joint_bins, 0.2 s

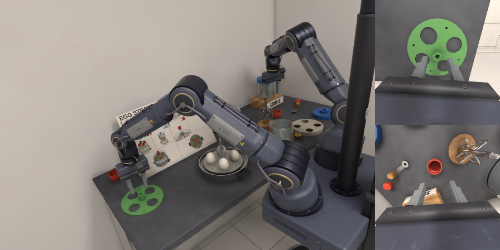R joints -15 42 -57 74 18 69 -15, 522 -399 142, 1 0 -100, 34 94 0, 54. L joints 16 40 -20 71 -5 60 -38, 510 479 63, 0 0 -100, 17 99 0, 44. Torso joints 516. Camera -281 753 688, 74 -51 -44, -62 -77 -15

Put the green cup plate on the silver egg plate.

128 128 128 128 128 128 128 124 130 131 129 129 129 125 127 102 128
